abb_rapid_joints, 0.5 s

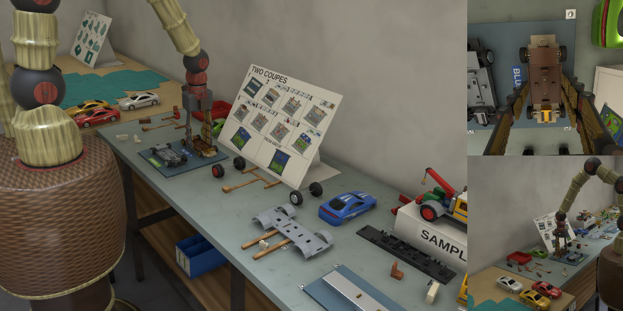R joints -3 9 41 101 0 29 92, 507 25 39, 0 0 -100, 100 1 0, 54. Torso joints 192. Base. Camera -158 -1096 647, 52 72 -46, 81 -58 1
MoveAbsJ [-2.7,8.8,40.7,100.9,0.5,29.2,91.9], vmax, fine, tool0;
g_MoveTo 54.3;
Set_torso [192.3];
Set_base [0.0,0.0,0.0];

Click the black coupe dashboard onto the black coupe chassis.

MoveAbsJ [-2.7,8.2,40.2,101.1,0.3,30.2,92.0], vmax, fine, tool0;
g_MoveTo 60.7;
Set_base [0.1,0.0,0.0];
